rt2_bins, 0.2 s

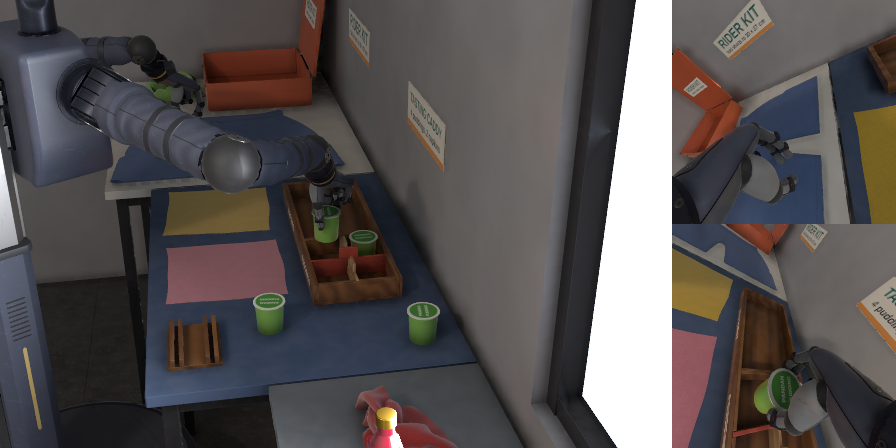R 473 -348 127, 4 2 -100, 86 51 4, 48, tips 15 15 124, 24 78 125, 6 78 125, -10 42 56, -22 42 51. L 518 280 172, 0 0 -100, -100 0 0, 22, tips 15 -28 124, 24 -66 125, 7 -65 125, -10 -40 66, -22 -39 59. Base. Camera -604 -1697 960, 57 69 -44, 77 -64 -1

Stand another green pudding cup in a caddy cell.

0 130 132 115 128 128 128 168 128 128 128 128 128 128 128 128 128 128 128 128 128 128 128 128 128 128 128 128 128 196 128 128 128 128 128 128 128 128 128 128 128 128 128 128 128 128 128 128
